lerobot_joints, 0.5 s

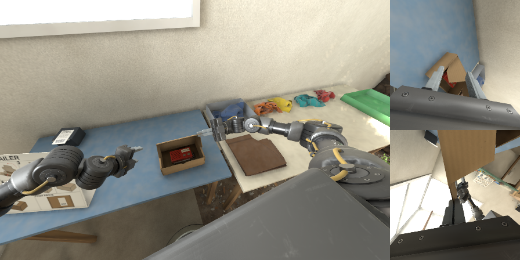R joints 41 59 -65 96 -15 50 10, 491 -215 1043, 10 99 0, -75 8 -66, 2. L joints 64 35 -76 125 -59 -50 14, 517 85 1009, 59 -43 -69, 40 -58 71, 52. Torso joints 825. Base. Camera 122 -31 1520, 62 -27 -74, -40 -92 0
{"right_j1.pos": 41.2, "right_j2.pos": 59.1, "right_j3.pos": -65.1, "right_j4.pos": 95.9, "right_j5.pos": -14.9, "right_j6.pos": 49.6, "right_j7.pos": 9.5, "right_grip.pos": 2, "left_j1.pos": 63.6, "left_j2.pos": 35.1, "left_j3.pos": -75.7, "left_j4.pos": 125.4, "left_j5.pos": -58.8, "left_j6.pos": -50.3, "left_j7.pos": 13.8, "left_grip.pos": 47, "t1.pos": 824.8, "forward.pos": 0.0, "left.pos": 0.0, "turn_left.pos": 0.0}

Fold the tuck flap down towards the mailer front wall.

{"right_j1.pos": 37.0, "right_j2.pos": 59.7, "right_j3.pos": -72.5, "right_j4.pos": 96.6, "right_j5.pos": -8.0, "right_j6.pos": 49.8, "right_j7.pos": -24.0, "right_grip.pos": 0, "left_j1.pos": 63.6, "left_j2.pos": 35.1, "left_j3.pos": -75.7, "left_j4.pos": 125.3, "left_j5.pos": -58.7, "left_j6.pos": -50.2, "left_j7.pos": 13.7, "left_grip.pos": 47, "t1.pos": 824.6, "forward.pos": 0.1, "left.pos": 0.0, "turn_left.pos": 0.0}
